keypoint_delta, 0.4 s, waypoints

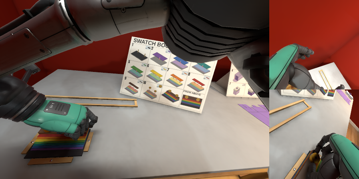R -137 285 156, 0 100 1, 96 0 27, 15, tips 17 26 106, 18 67 107, 6 45 63, -10 42 56, -22 41 51. L -336 -78 -133, 20 36 91, 98 -10 -18, 96, tips 15 12 123, 21 -106 124, 4 -106 125, -13 -107 122, -28 -104 102. Base. Head -20 14. Camera 308, 7 57 82, 99 -13 0

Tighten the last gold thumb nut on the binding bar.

R501500503518501472485501524t500500500i500501500m500499507r500499506l501498505 L501500500500500500500499500 B500500500 E501500
